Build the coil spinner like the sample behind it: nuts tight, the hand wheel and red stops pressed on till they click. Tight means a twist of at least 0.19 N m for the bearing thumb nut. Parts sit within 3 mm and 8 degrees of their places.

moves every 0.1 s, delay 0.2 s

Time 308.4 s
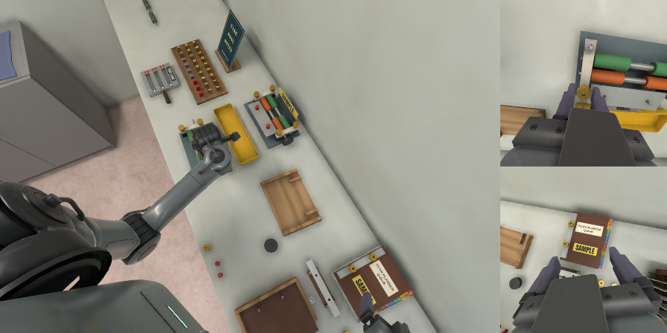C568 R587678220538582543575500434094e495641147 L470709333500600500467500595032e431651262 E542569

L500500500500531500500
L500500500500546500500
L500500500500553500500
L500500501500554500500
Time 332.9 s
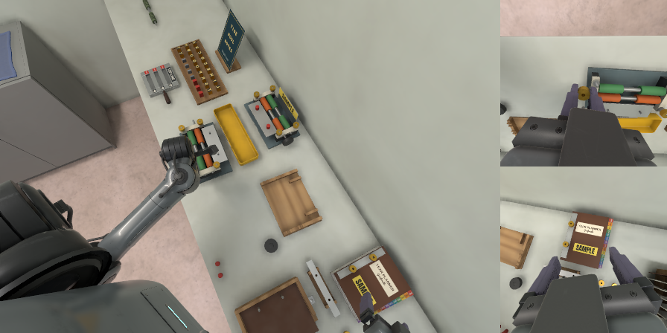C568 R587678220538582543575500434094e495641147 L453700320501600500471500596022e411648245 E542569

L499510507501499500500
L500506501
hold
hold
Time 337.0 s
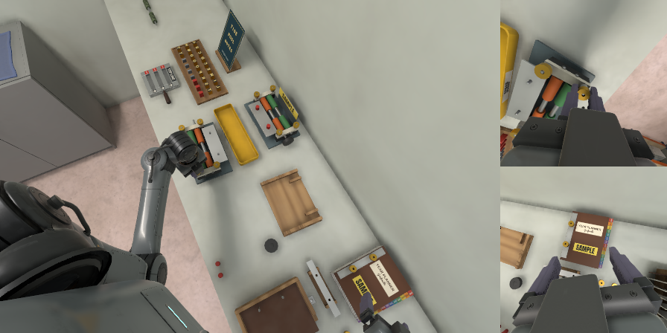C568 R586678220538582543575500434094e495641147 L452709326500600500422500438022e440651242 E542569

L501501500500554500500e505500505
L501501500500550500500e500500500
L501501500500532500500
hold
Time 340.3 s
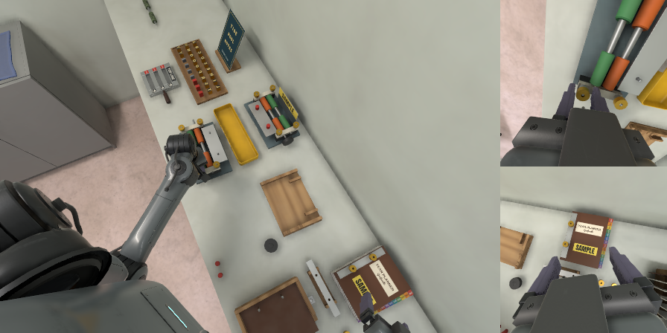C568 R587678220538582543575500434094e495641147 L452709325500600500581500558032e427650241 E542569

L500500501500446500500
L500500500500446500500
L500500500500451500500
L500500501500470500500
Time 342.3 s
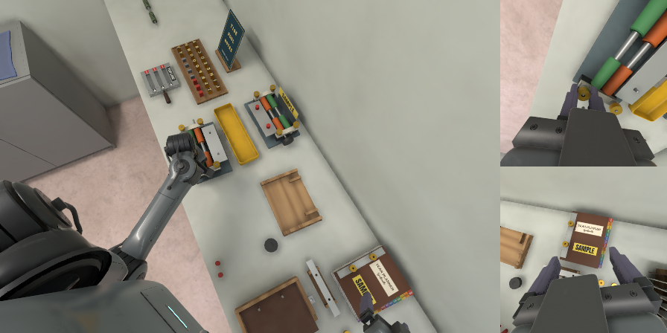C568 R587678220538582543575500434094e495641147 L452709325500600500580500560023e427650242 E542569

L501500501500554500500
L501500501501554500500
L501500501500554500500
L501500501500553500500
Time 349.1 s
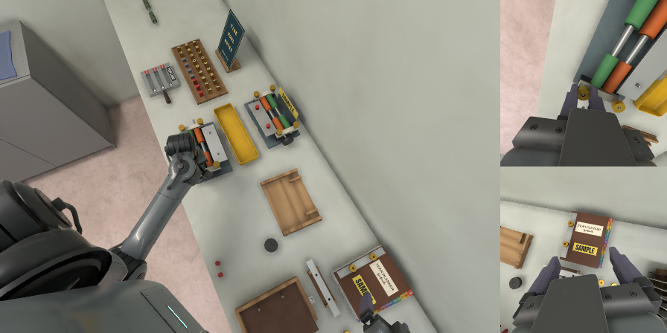C568 R587678220538582543575500434094e495641147 L452709325500600500586500551023e427650242 E542569

L500500502500554500500
L501500502500554500500
L501500502501553499500
L501500502501554499500
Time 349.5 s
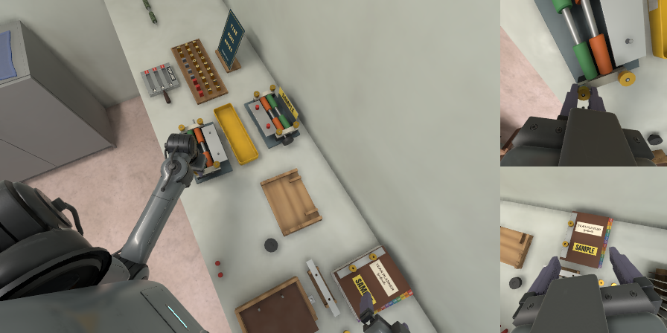C568 R587678220538582543575500434094e495641147 L452710325500600499596500471023e429650239 E542569

L501499501500554500500
L501499501500554500500
L502499501500554500500
L502499501500554499500
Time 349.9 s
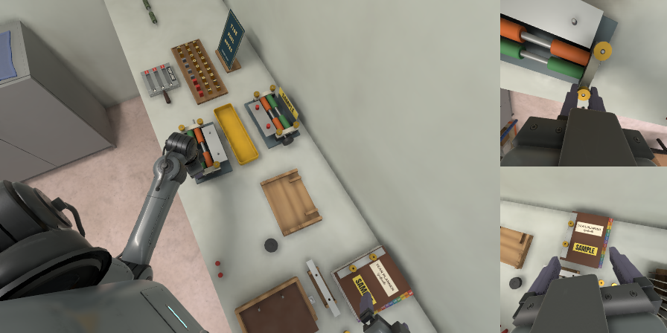C568 R586678220538582543575500434094e495641147 L452710325500600500544500410023e431650237 E542569

L502499501500554499500
L502499501500553500500
L502499500500553500500
L502499500500554500500
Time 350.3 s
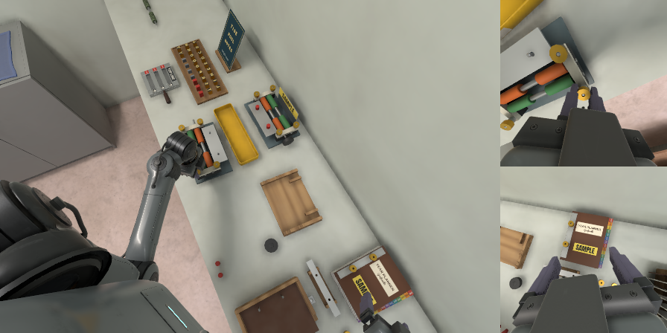C568 R587678220538582543575500434094e495641147 L452710326500600500463500407023e435650238 E542569

L502499500500554500500
L501499500500554500500
L501499500500554500500
L501499500500554500500
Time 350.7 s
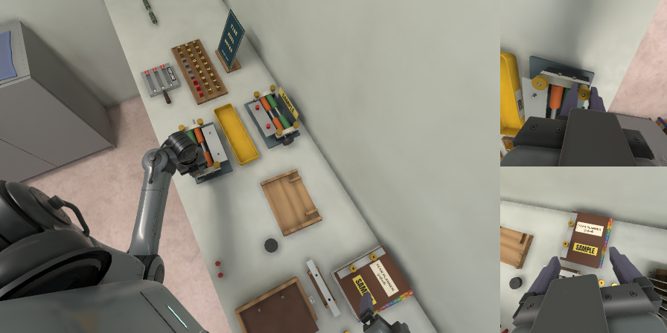C568 R587678220538582543575500434094e495641147 L452710326500600500407500464023e438651241 E542569

L501499500499550500500
L501499500499531500500
L501499500500511500500
hold
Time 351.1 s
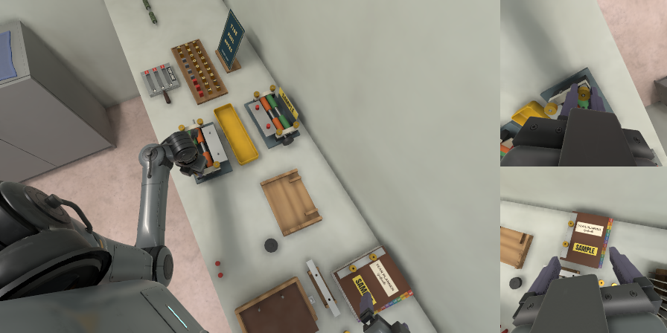C568 R587678220538582543575500434094e495641147 L452710326500600500407500538023e443651245 E542569

hold
L501499500500498500510
L501499500500496500509
L501499500500492500500
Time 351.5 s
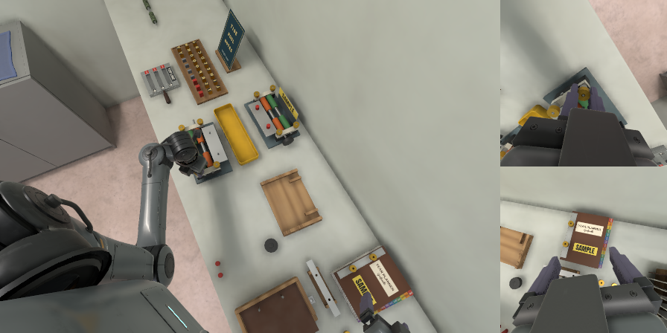C568 R587678220538582543575500434094e495641147 L452710326500600500409500542022e443651246 E542569

L501499500500485500500
L500499500500469500500
L499500500500454500500
L499501500500447500500
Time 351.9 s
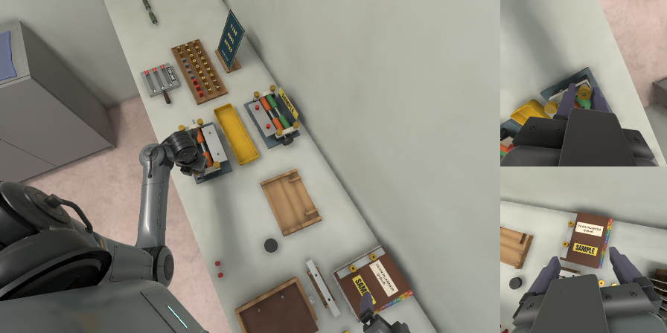C568 R587678220538582543575500434094e495641147 L453709326500600500403500524031e443651245 E542569

L500500500500446500500
L500500500500446500500
L500500500500446500500
L499500500500446500500
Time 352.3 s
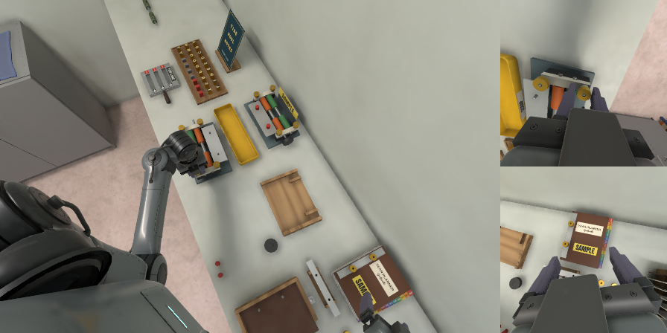C568 R587678220538582543575500434094e495641147 L452709326500600500415500447031e439651241 E542569

L500500500500446501500
L500500500500447501500
L500500500500447500500
L500500499500446500500
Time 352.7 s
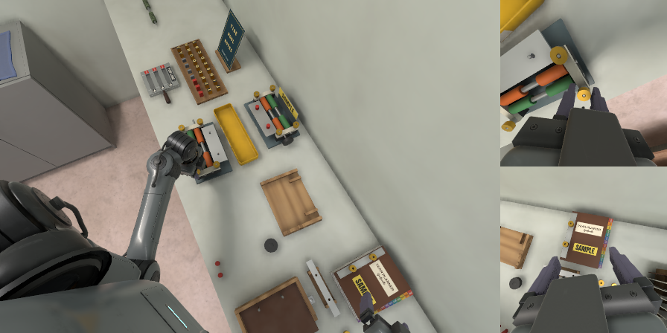C568 R587678220538582543575500434094e495641147 L452709326500600500482500402031e436650239 E542569

L500500500500446500500
L500500500500446500500
L500500500500446500500
L500500500500446500500
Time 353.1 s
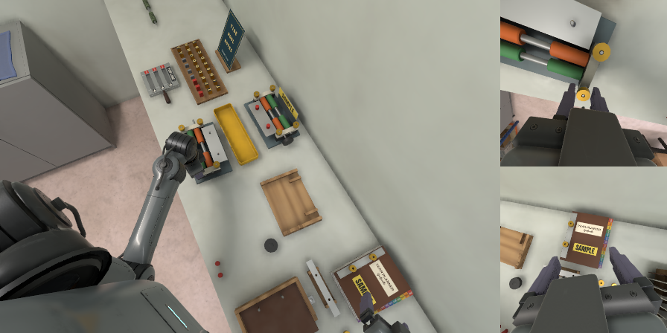C568 R587678220538582543575500434094e495641147 L452710326500600500560500420031e432650238 E542569

L500500500500447501500
L500500500500447501500
L500500500500446500500
L500500500500446500500
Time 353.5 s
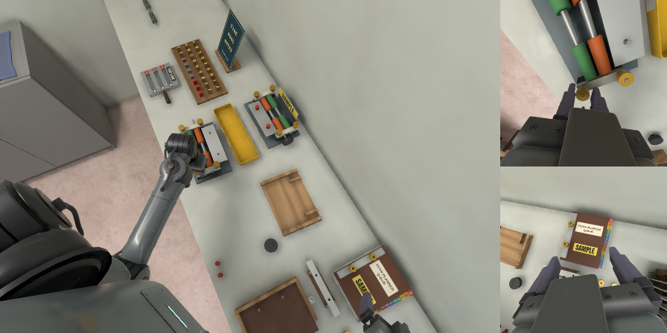C568 R587678220538582543575500434094e495641147 L452709326500600500599500490031e429650238 E542569

L500500500500447500500
L500500500500446500500
L500500500500446500500
L500500500500446500500
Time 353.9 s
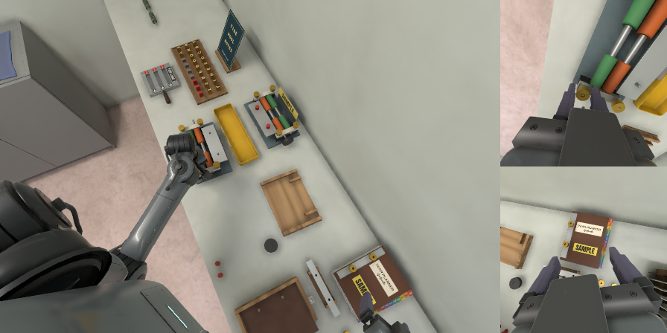C568 R587678220538582543575500434094e495641147 L452709326500600500575500566031e427650241 E542569

L500500500500446500500e495501516
L500500500500447500500
L500500501500451500500
L500500500500469500500
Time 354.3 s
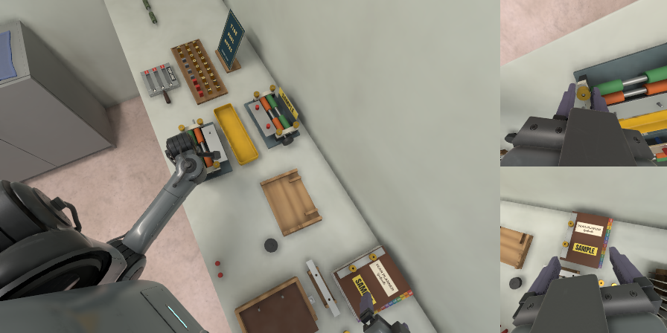C568 R587678220538582543575500434094e495641147 L452710325500600500501500600031e425651247 E542569

hold
hold
hold
L500500500500501500469
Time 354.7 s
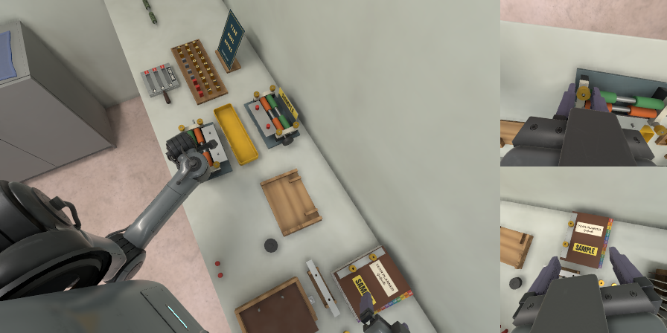C568 R587678220538582543575500434094e495641147 L452710325500600500464500593031e424651250 E542569

L500500500500503500500
L500499500500507500500
L500499500500514500500
L500500500499531500500
L500500500500546500500
